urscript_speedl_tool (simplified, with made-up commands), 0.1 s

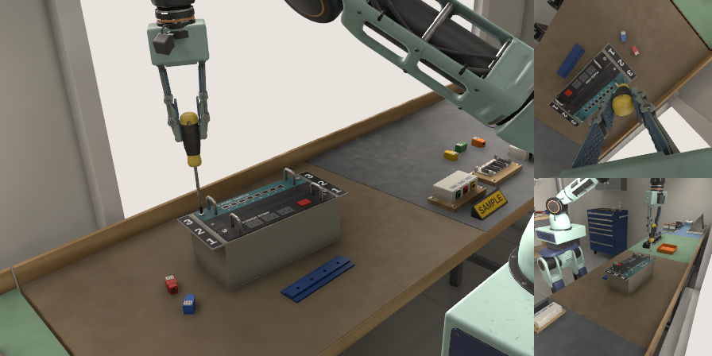R -161 347 935, 0 100 -1, -99 0 -14, 31. Base. Camera 639, -3 44 90, 100 6 0

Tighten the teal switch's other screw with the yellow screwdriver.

speedl(in_tool([0.001, -0.006, 0.000, 0.03, -0.08, -2.20]), a=5)
rq_move(255)
set_base([0.000, 0.000, 0.00])
